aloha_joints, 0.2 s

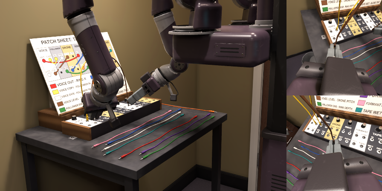R joints -30 55 44 100 0 -71 0, 414 15 100, 69 39 -61, 50 -87 0, 6. L joints 34 56 39 106 -53 -62 -21, 398 231 103, 68 -39 -62, -49 -87 1, 6. Torso joints 846. Base. Camera -342 953 409, 58 -78 -24, -80 -59 -3
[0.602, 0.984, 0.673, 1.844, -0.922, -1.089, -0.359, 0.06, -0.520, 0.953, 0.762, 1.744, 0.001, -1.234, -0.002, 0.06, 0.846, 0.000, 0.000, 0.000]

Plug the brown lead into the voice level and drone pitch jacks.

[0.444, 0.989, 0.686, 1.830, -0.794, -1.137, -0.320, 0.00, -0.547, 0.979, 0.689, 1.664, 0.023, -1.104, 0.003, 0.00, 0.846, 0.000, 0.000, 0.000]
